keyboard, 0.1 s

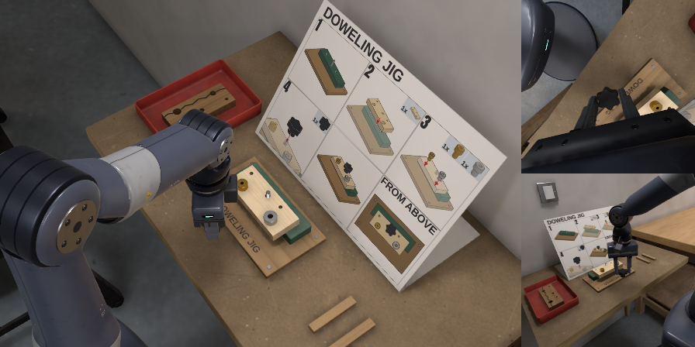R -83 978 593, 0 100 1, -3 -1 100, 39. Base. Camera 1055, 0 82 58, 100 0 0

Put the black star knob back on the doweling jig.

> d17 r14 w12 q6 x10
